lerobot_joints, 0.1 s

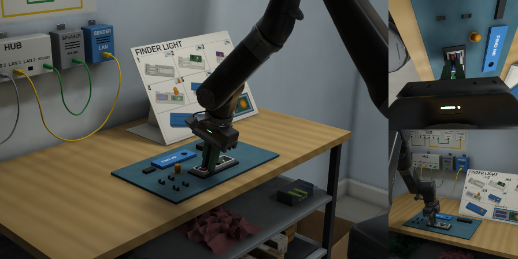R joints -28 50 88 -5 30 -74, 588 196 30, 21 6 -97, 94 27 22, 9. Torso joints 452. Camera -533 878 602, 82 -47 -34, -50 -87 0
{"j1.pos": -28.0, "j2.pos": 50.3, "j3.pos": 87.6, "j4.pos": -5.3, "j5.pos": 29.5, "j6.pos": -73.9, "grip.pos": 8, "t1.pos": 451.9}

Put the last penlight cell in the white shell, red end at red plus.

{"j1.pos": -28.0, "j2.pos": 50.4, "j3.pos": 87.5, "j4.pos": -5.2, "j5.pos": 29.6, "j6.pos": -74.5, "grip.pos": 19, "t1.pos": 451.8}
